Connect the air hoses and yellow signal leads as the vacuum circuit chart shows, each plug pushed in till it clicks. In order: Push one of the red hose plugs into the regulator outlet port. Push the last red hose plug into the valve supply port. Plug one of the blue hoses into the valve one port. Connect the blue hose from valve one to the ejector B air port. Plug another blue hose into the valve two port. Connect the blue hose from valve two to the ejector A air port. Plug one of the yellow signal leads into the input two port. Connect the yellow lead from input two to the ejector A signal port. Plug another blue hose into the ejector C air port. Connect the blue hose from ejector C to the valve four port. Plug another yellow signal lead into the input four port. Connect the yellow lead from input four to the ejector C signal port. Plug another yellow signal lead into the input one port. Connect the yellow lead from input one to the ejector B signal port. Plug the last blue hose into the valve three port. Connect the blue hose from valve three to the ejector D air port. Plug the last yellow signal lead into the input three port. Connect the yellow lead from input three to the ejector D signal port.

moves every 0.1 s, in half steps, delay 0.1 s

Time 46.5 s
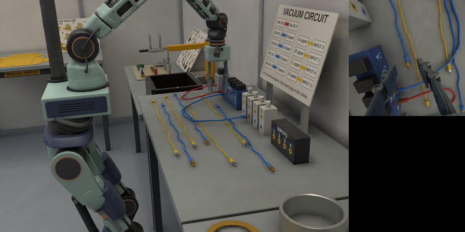C520 R538618659501600500401501483048e486499609

R503546497
R502540498
R500534498
R500532500
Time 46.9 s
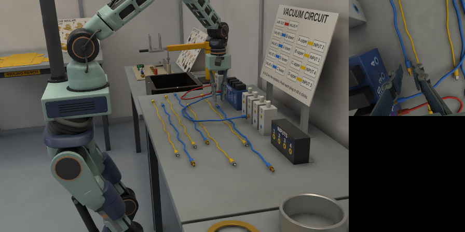C520 R539627659500600500401500483023e489504610

R500532500
R500524500
R500516500
R500508500
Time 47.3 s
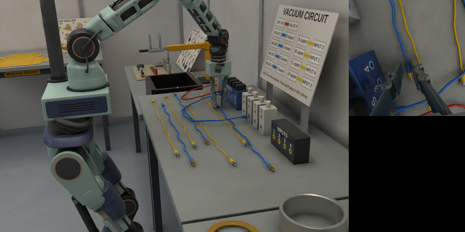C520 R539634659500600500401500483023e491507612

hold
hold
R500500500500500500477
hold
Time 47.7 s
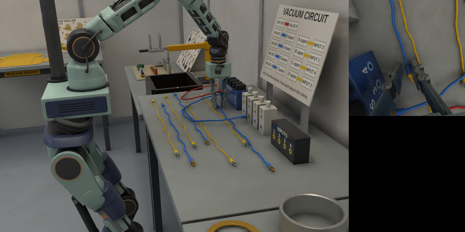C520 R539635659501600500401501483023e491508612

hold
hold
hold
hold
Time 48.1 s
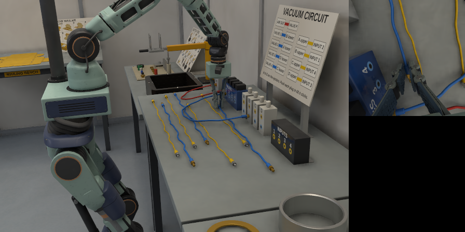C520 R539635659501600500401501483011e491508612

R500496500500502500500
R498476500500512500500
R498452500500526500500
R496434501500548500500
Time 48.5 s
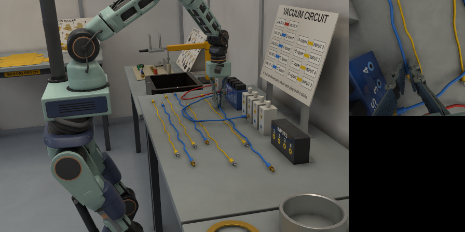C520 R539631659501600500401501489011e489504612

R495426505500566500500
R490424510500576500500
R485430513500576502500
R482446525500574502500
